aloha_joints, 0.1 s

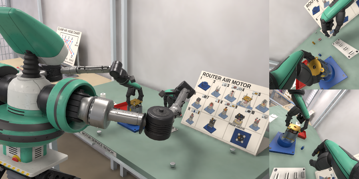R joints 69 74 -58 86 122 -51 -51, 579 -336 120, 22 24 -94, 65 69 33, 4, tips 15 33 125, 15 60 125, 6 43 74, -10 40 66, -21 39 59. L joints 96 -1 -83 76 54 -77 58, 537 -171 125, 1 2 -100, -94 34 0, 42, tips 15 -17 124, 23 -76 125, 6 -73 124, -10 -43 56, -22 -42 51. Torso joints 228. Base. Camera -706 -892 722, 81 47 -34, 50 -87 1
[1.673, -0.022, -1.446, 1.331, 0.947, -1.350, 1.017, 0.44, 0.015, -0.017, 0.124, 0.023, -0.076, 0.125, 0.006, -0.073, 0.124, -0.010, -0.043, 0.056, -0.022, -0.042, 0.051, 1.205, 1.287, -1.016, 1.507, 2.131, -0.883, -0.885, 0.04, 0.015, 0.033, 0.125, 0.015, 0.060, 0.125, 0.006, 0.043, 0.074, -0.010, 0.040, 0.066, -0.021, 0.039, 0.059, 0.228, 0.000, 0.000, 0.000]

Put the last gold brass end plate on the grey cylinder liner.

[1.672, -0.023, -1.447, 1.326, 0.945, -1.346, 1.015, 0.30, 0.015, -0.021, 0.124, 0.023, -0.074, 0.125, 0.006, -0.074, 0.124, -0.010, -0.043, 0.057, -0.021, -0.041, 0.051, 1.205, 1.286, -1.016, 1.506, 2.131, -0.883, -0.885, 0.04, 0.015, 0.033, 0.125, 0.015, 0.061, 0.125, 0.006, 0.043, 0.075, -0.010, 0.040, 0.066, -0.021, 0.039, 0.059, 0.228, 0.000, 0.000, 0.000]
